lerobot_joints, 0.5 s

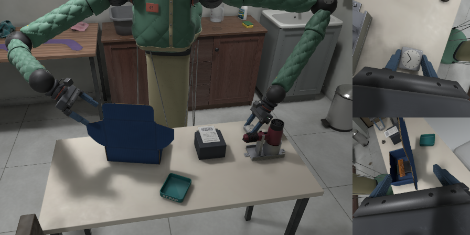R joints 49 56 -54 106 -71 64 -56, 732 -211 262, -1 77 -64, 100 0 -2, 110. L joints 34 89 -80 119 -87 27 -53, 461 470 17, 19 -47 -86, -93 -37 -1, 52. Torso joints 810. Base. Camera 1678 204 964, -80 -7 -60, -9 100 0
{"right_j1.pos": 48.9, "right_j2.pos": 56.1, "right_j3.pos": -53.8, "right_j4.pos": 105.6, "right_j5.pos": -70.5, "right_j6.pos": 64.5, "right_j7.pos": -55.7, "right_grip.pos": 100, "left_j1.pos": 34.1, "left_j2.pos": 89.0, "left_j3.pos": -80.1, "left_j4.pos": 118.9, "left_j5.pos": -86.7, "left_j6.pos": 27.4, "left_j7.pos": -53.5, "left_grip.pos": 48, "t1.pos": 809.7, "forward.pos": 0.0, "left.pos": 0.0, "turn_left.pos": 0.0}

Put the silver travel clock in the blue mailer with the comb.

{"right_j1.pos": 48.9, "right_j2.pos": 56.1, "right_j3.pos": -53.8, "right_j4.pos": 105.6, "right_j5.pos": -70.5, "right_j6.pos": 64.4, "right_j7.pos": -55.8, "right_grip.pos": 100, "left_j1.pos": 35.3, "left_j2.pos": 91.4, "left_j3.pos": -78.2, "left_j4.pos": 122.0, "left_j5.pos": -86.4, "left_j6.pos": 29.8, "left_j7.pos": -51.6, "left_grip.pos": 29, "t1.pos": 809.8, "forward.pos": 0.0, "left.pos": 0.0, "turn_left.pos": 0.0}
